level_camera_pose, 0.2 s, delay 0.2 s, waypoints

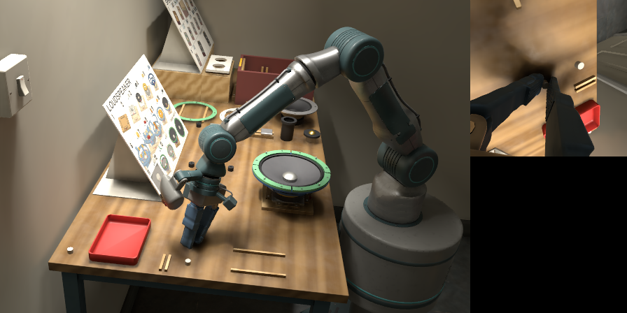R -52 751 921, -21 95 -24, -63 -31 -71, 11. Base. Camera 762, 4 49 87, 100 -8 0
R487688480479595476437469429011 B500500500

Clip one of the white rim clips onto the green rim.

R487684481480595477437469428008 B501500500
